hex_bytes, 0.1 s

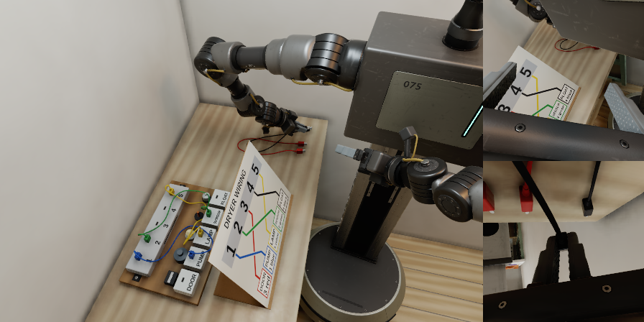R 194 990 993, 73 64 22, -29 0 96, 12. L 259 670 563, -42 50 76, 82 57 7, 110. Base. Camera 1058, -4 77 64, 100 6 0

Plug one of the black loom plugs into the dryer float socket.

8667E96F77918A9786FF1800800800800800800000800800800
